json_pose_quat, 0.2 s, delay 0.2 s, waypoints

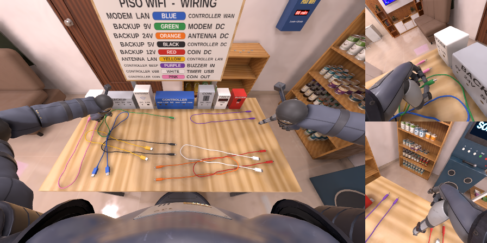R 451 -421 163, 34 3 -94, 10 -100 0, 72, tips 15 -12 123, 15 106 124, 6 43 74, -10 40 66, -21 39 60. L 576 456 45, 28 0 -96, 0 -100 0, 1, tips 18 -35 106, 19 -56 108, 6 -45 63, -10 -43 56, -22 -42 51. Base. Head 0 54. Camera 124 0 621, 58 0 -81, 0 -100 0
{"right": {"position": [0.451, -0.421, 0.163], "rotation": [0.008, -0.984, -0.048, -0.173], "gripper": 0.072, "thumb": [0.015, -0.012, 0.123], "index": [0.015, 0.106, 0.124], "middle": [0.006, 0.043, 0.074], "ring": [-0.010, 0.040, 0.066], "little": [-0.021, 0.039, 0.060]}, "left": {"position": [0.576, 0.456, 0.045], "rotation": [0.001, 0.990, 0.003, 0.140], "gripper": 0.001, "thumb": [0.018, -0.035, 0.106], "index": [0.019, -0.056, 0.108], "middle": [0.006, -0.045, 0.063], "ring": [-0.010, -0.043, 0.056], "little": [-0.022, -0.042, 0.051]}, "base": [0.000, 0.000, 0.000], "head": [0.001, 0.948]}

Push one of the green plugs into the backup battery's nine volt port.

{"right": {"rotation": [0.009, -0.984, -0.052, -0.173], "gripper": 0.071, "index": [0.016, 0.106, 0.124]}, "left": {"position": [0.580, 0.455, 0.045], "rotation": [0.000, 0.990, 0.001, 0.141], "gripper": 0.000, "thumb": [0.019, -0.039, 0.104], "index": [0.020, -0.051, 0.105], "middle": [0.006, -0.044, 0.063], "ring": [-0.011, -0.043, 0.056], "little": [-0.021, -0.042, 0.051]}, "base": [0.000, 0.000, 0.001], "head": [0.017, 0.948]}
